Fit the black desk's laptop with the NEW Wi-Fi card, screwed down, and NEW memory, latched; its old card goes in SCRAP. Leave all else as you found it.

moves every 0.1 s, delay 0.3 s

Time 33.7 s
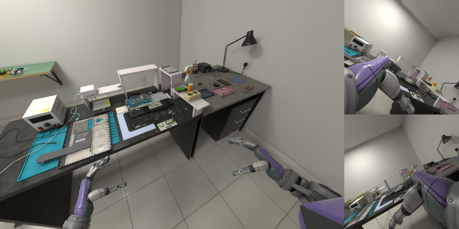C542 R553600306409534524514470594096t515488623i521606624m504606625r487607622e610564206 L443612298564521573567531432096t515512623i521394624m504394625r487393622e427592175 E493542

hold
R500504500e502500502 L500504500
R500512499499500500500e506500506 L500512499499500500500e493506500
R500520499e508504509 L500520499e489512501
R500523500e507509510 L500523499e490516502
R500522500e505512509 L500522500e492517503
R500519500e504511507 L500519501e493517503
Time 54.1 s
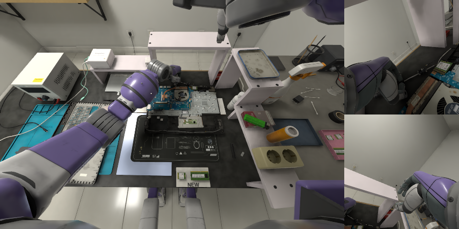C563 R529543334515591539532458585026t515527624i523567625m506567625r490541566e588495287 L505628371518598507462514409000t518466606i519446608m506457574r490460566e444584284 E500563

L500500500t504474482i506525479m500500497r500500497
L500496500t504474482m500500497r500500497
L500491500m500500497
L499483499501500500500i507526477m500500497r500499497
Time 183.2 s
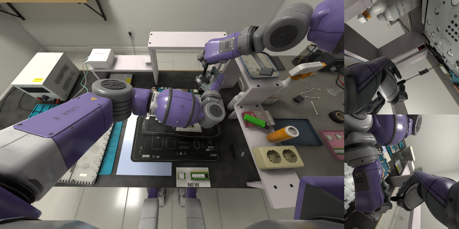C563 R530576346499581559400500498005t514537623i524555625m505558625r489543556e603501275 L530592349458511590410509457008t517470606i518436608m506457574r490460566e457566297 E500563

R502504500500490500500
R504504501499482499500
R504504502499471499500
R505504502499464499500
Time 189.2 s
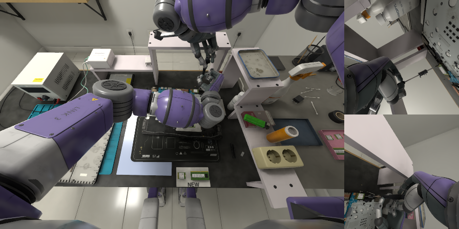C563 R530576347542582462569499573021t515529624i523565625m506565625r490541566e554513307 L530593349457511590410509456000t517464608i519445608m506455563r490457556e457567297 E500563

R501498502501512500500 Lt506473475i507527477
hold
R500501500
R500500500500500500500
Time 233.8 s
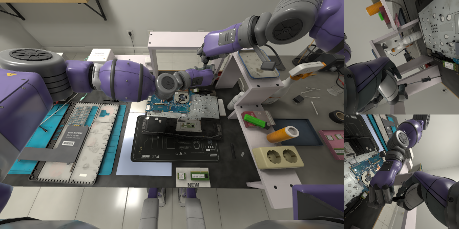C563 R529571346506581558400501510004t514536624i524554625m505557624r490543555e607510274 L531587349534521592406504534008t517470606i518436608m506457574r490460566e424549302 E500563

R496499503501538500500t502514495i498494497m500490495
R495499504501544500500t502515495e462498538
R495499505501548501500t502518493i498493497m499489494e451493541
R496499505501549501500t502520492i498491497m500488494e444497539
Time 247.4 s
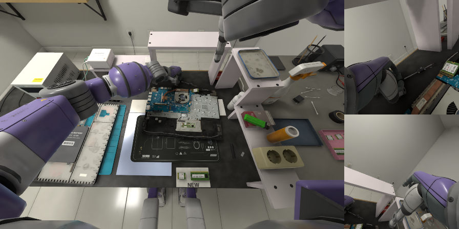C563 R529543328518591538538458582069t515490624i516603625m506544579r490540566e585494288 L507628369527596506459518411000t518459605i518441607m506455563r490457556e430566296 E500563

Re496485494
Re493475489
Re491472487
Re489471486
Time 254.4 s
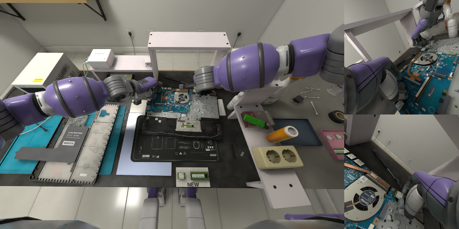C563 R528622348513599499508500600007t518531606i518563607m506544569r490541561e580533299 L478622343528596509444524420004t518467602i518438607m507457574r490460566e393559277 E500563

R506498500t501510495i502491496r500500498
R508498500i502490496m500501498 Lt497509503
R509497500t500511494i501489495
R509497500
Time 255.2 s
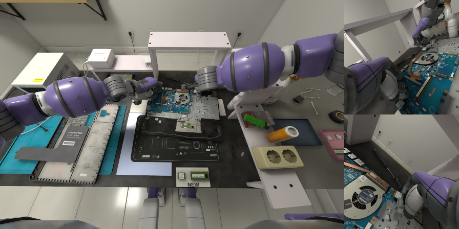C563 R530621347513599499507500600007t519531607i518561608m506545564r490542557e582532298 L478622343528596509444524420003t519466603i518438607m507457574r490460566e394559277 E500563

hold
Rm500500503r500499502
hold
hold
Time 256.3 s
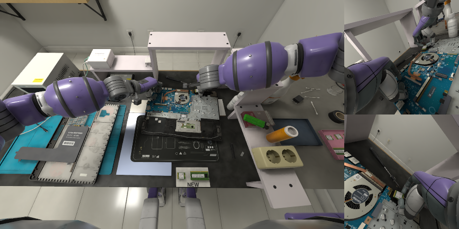C563 R532620347514599499508500600007t518532606i518563608m506544569r490541560e583532298 L478622343528596509444524420004t519467602i518438607m507457574r490460566e393559277 E500563

hold
hold
hold
hold
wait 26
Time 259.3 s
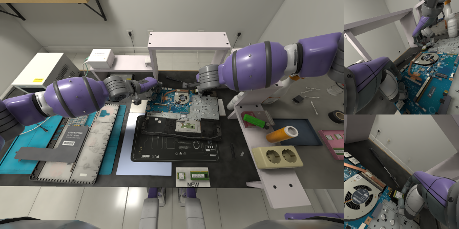C563 R532620347514599499508500600007t518532606i518563608m506544569r490541560e583532298 L478622343528596509444524420004t519467602i518438607m507457574r490460566e393559277 E500563

hold
hold
hold
hold
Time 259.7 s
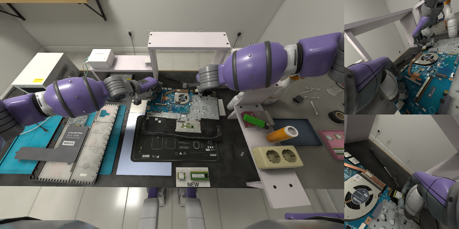C563 R532620347514599499508500600007t518532606i518563608m506544569r490541560e583532298 L478622343528596509444524420004t519467602i518438607m507457574r490460566e393559277 E500563

hold
hold
hold
hold
Lt497509502
hold
Lt497509503
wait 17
Lt496509502
hold
hold
hold
hold
hold
hold
hold
R500498500 L497507498
R499494500 L498505499
R499488500 L499502500
R499483499 L499500500501500500500
R499475498 L499496500
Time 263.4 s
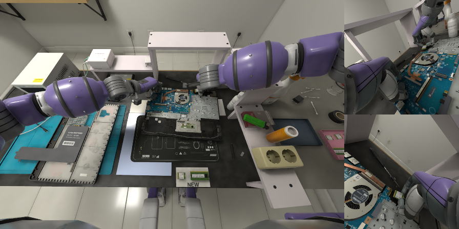C563 R532620347514599499508500600007t518532606i518563608m506544569r490541561e583532298 L478622343528596509444524420005t518467603i518438607m507457574r490460566e393559277 E500563

R498466497e505479497 L498492499t498506501
R499461495499505502500e506475496 L497484497
R501459494498512503500e504477496 L497477494t500499501
R505458494497522505500e503479496 L496470486t501494501
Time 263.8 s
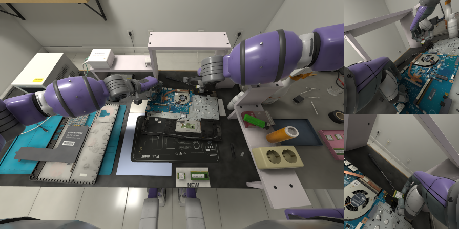C563 R531610347514599499508500600007t518532606i518563608m506544569r490541561e585528296 L479620343527596509444524420010t517473604i518438607m507457574r490460566e394559277 E500563

R507456494497530507500e502481497 L494464480t502493500
R507458492496534508500 L492464475t501494500
R508457492496535508500 L491464474t501497500
R508457493496535508500e498482497 L493472480t500499501
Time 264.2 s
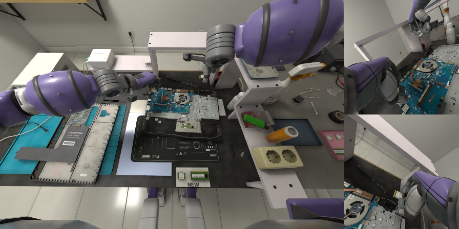C563 R532592344506600494531504595007t518532606i518563608m506544569r490541561e587518295 L477609338528596510445524420009t516472606i518438607m507457574r490460566e389554275 E500563

R508456494496536508500e498480496 L496481486e491486492
R506458494496535508500e497482497 L498491494
R506460495496534508500e498483496
R505469496496526506500e498488497 L500501500
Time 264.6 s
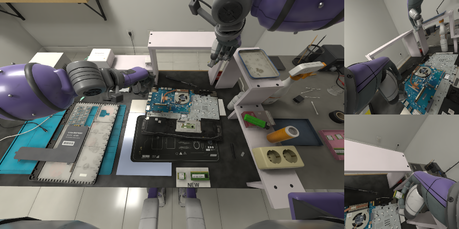C563 R535575341491599490569513571007t518532606i518563608m506544569r490541561e588510293 L474596329528596510445524420005t517468606i518438607m507457574r490460566e382547268 E500563

R503478497497518504500
R501489499499509502500
R500498500 L500500500
hold
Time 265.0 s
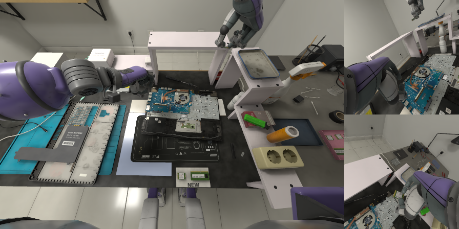C563 R537557338475596493592526528007t518532606i518563608m506544569r490541561e587503291 L473594328528596510444524420005t517468606i518438607m507457574r490460566e381544268 E500563

hold
hold
hold
R501500500
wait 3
B500500504
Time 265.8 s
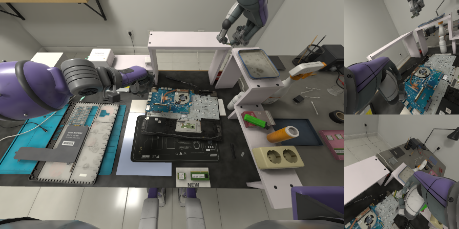C563 R537555338473596494593527524007t518532606i518563608m506544569r490541561e587502291 L473594328528596510444524420005t517468606i518438607m507457574r490460566e381544268 E500563

B500500516
B500500532
B500500548
B500500559
R500501500 B500500565
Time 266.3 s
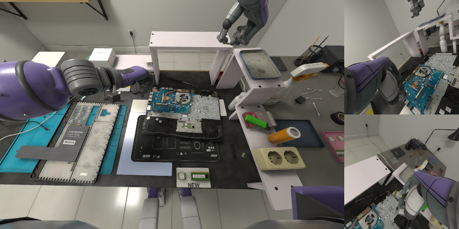C563 R537555338473596494593528524007t518532606i518563608m506544569r490541561e587502291 L473594328528596510444524420005t517468606i518438607m507457574r490460566e381544268 E500563

B500500566
B499500562
B499500554
B500500542
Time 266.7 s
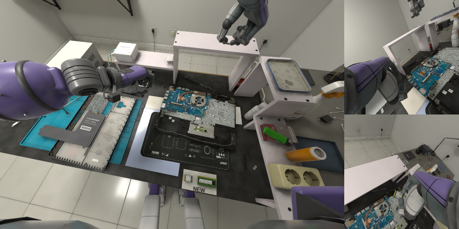C563 R537556338473596494593527524007t518532606i518563608m506544569r490541561e587502291 L473594328528596510444524420005t517468606i518438607m507457574r490460566e381544267 E500563

B500500527
hold
hold
R502500499 B500500500
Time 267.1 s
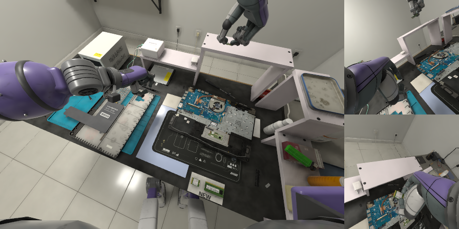C563 R537556338473596494593527524007t518532606i518563608m506544569r490541561e587502291 L473594328528596510444524421005t517468606i518438607m507457574r490460566e381544268 E500563

R510500498500502501500
R522500496500504502500
R538499492499507503500
R552499490499510503500
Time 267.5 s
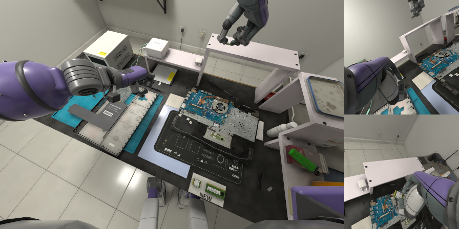C563 R538556338473596494593527524007t518532606i518563608m506544569r490541561e587502291 L473594328528596510444524420005t517468606i518438607m507457574r490460566e381544268 E500563

R557499489499511504500e535508466
R557499489499511504500e531507465
R558499488499511504500
R558499488499511503500
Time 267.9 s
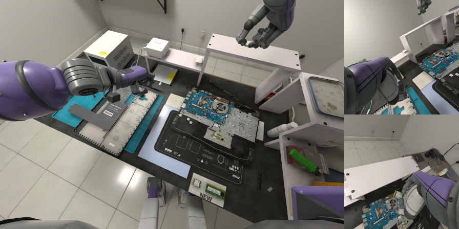C563 R553555335469595496594531514007t518532606i518563608m506544569r490541561e599506282 L473594328528596510444524420005t517468606i518438607m507457574r490460566e381544268 E500563

R559499489499511503500
R557499490499511504500
R556500490499511504500
R553502493499511503500
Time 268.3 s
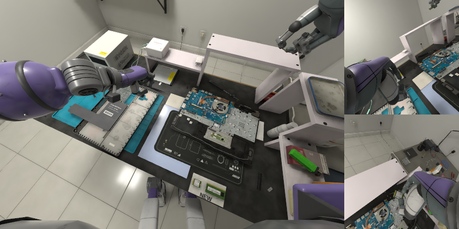C563 R575555331463593500593537500007t518532606i518563608m506544569r490541561e611510266 L473594328528596510444524420005t517468606i518438607m507457574r490460566e381544268 E500563

R547506503499510502500e503503493
R539511514499508502500e497498508
R533514522499507502500e493497516
R528515524500506502500
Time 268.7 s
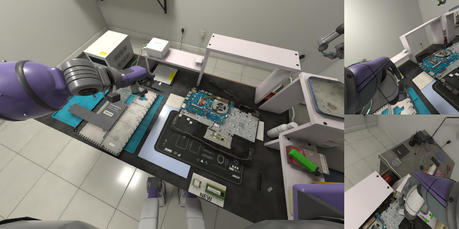C563 R603555326457590506588543481007t518532606i518563608m506544569r490541561e617515256 L473594328528596510444524420005t517468606i518438607m507457574r490460566e381544268 E500563

R521512520500505501500
R515508515500504500500
R506504508
R501502503
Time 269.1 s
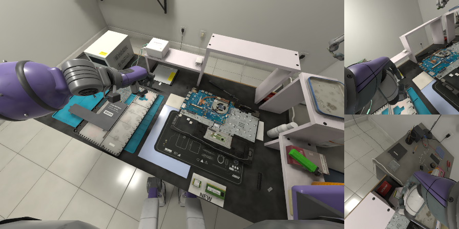C563 R618560334454588510584546471007t518532606i518563608m506544569r490541561e615515261 L473594328528596510444524420005t517468606i518438607m507457574r490460566e381544267 E500563

hold
hold
hold
hold
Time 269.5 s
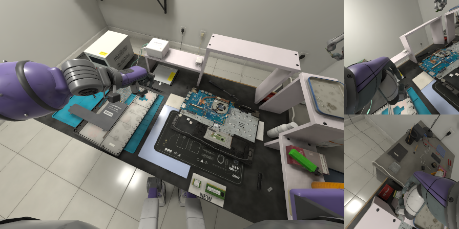C563 R622563337454588511583547468007t518532606i518563608m506544569r490541561e613515265 L473594328528596510444524420005t517468606i518438607m507457574r490460566e381544268 E500563

hold
R500499500
hold
hold
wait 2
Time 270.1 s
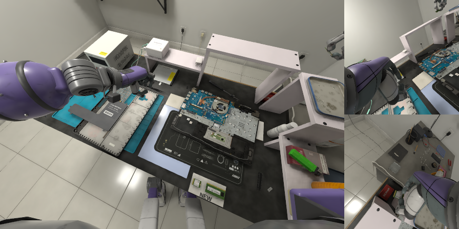C563 R622562338455588511583546468007t518532606i518563608m506544569r490541561e613515265 L473594328528596510444524420005t517468606i518438607m507457574r490460566e381544268 E500563

Re499493499
Re498487499
Re497485499
R500500500e497487500
Re497488500
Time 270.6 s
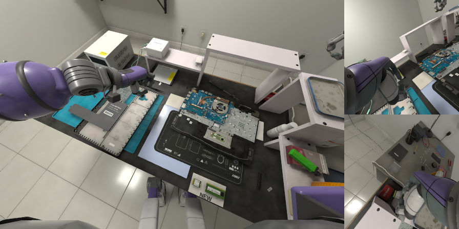C563 R622562338455588511583546468007t518532606i518563608m506544569r490541561e613514265 L473594328528596510444524420005t517468606i518438607m507457574r490460566e381544268 E500563

Re496486501
Re495486501
Re495487501
R500500500
